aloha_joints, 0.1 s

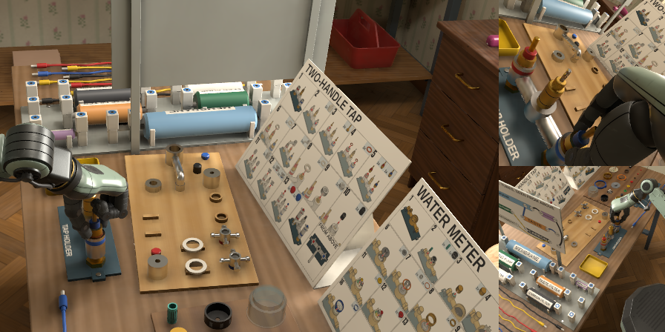R joints 8 -7 117 31 -84 -50, 476 67 96, 3 4 -100, 70 71 5, 10, tips 19 35 149, 23 74 150, 8 54 84, -13 50 74. Torso joints 757. Base. Camera 620 -978 929, 10 83 -55, 99 -6 9
[0.137, -0.131, 2.036, 0.548, -1.464, -0.869, 0.09, 0.019, 0.035, 0.149, 0.023, 0.074, 0.150, 0.008, 0.054, 0.084, -0.013, 0.050, 0.074, 0.757, 0.000, 0.000, 0.000]

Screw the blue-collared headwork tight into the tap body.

[0.137, -0.131, 2.037, 0.547, -1.465, -0.868, 0.11, 0.022, 0.032, 0.149, 0.021, 0.078, 0.150, 0.008, 0.054, 0.084, -0.013, 0.050, 0.075, 0.757, 0.000, 0.000, 0.000]
